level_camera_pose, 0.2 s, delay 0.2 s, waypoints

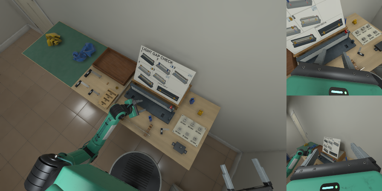R 310 599 -27, -17 8 98, 99 4 17, 110. L -67 926 319, 62 67 40, 31 25 -92, 54. Base. Camera 2022, -6 92 39, 100 6 0
R578650243483508598599504517110 L483731330562567540531525408054 B500500500

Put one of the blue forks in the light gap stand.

L486754320574562526528507404047 B499500500
